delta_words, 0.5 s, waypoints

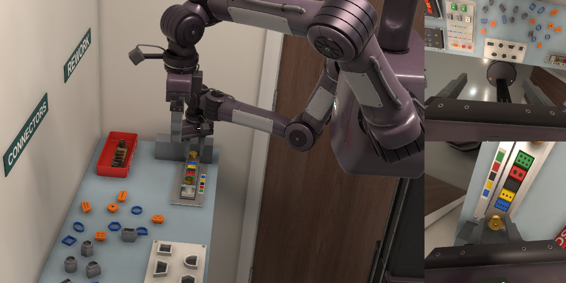R 16 1065 1730, 0 100 0, -91 0 -42, 36. L -26 617 1120, 0 100 0, 1 0 100, 110. Base. Camera 1138, 4 51 86, 100 -7 0

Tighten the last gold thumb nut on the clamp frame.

R right 0 ccw 63 L right 0 B500500500
